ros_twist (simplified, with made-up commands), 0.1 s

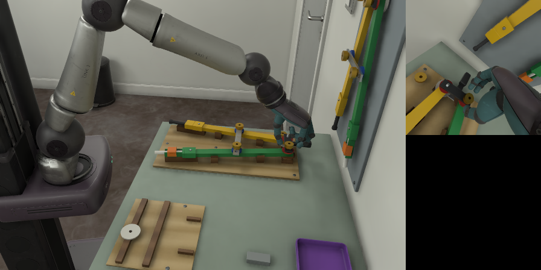R 652 -41 70, -1 1 -100, 98 -19 -1, 34, tips 15 22 124, 24 71 125, 6 72 126, -10 41 65, -22 40 58. Base. Camera 335 -785 593, 9 83 -54, 99 -12 -1

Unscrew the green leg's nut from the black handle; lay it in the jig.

twist: {linear: {x: 0.001, y: 0.012, z: -0.011}, angular: {x: -0.08, y: 0.00, z: -1.79}}
gripper: {position: 0.034}
thumb: {thumb_x: 0.000, thumb_y: 0.000, thumb_z: 0.000}
index: {index_x: 0.000, index_y: 0.000, index_z: 0.000}
middle: {middle_x: 0.000, middle_y: 0.000, middle_z: 0.000}
ring: {ring_x: 0.000, ring_y: 0.000, ring_z: 0.000}
little: {little_x: 0.000, little_y: 0.000, little_z: 0.000}
cmd_vel: {linear: {x: 0.000, y: 0.000}, angular: {z: 0.00}}
